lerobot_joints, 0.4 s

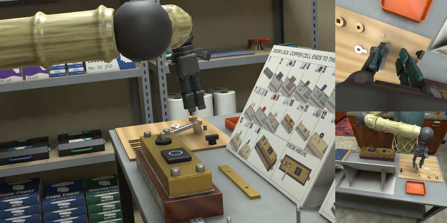R joints 91 15 88 92 -96 -86 73, 753 145 105, 12 1 -99, 8 -100 0, 37. Torso joints 639. Camera 510 -1206 381, 12 97 -21, 99 -14 -8
{"j1.pos": 91.3, "j2.pos": 14.7, "j3.pos": 88.1, "j4.pos": 92.0, "j5.pos": -95.7, "j6.pos": -86.1, "j7.pos": 72.7, "grip.pos": 33, "t1.pos": 639.0}

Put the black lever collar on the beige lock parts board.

{"j1.pos": 93.7, "j2.pos": 23.5, "j3.pos": 90.8, "j4.pos": 100.9, "j5.pos": -91.1, "j6.pos": -89.9, "j7.pos": 72.8, "grip.pos": 44, "t1.pos": 640.7}
